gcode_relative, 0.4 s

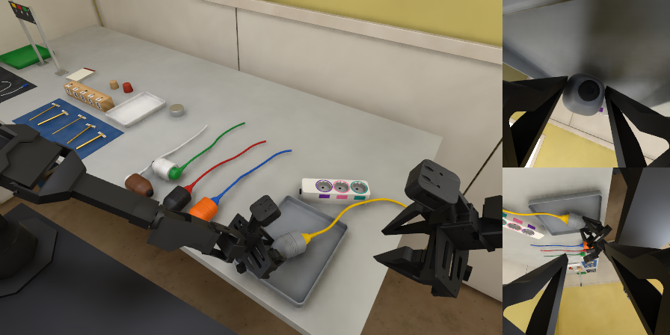R 336 -263 1067, 6 67 -74, -100 1 -8, 48. L 369 -79 852, 57 -46 -68, 55 83 -10, 48. Camera 16 -218 1480, 62 36 -70, 49 -87 -2

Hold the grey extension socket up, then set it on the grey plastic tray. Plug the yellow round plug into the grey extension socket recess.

T1 G91 G1 X-0.4 Y-0.2 Z0.1
T2 G91 G1 X-0.2 Y-1.9 Z-3.2 A-0.6 B-1.2 C-0.7 S37.5
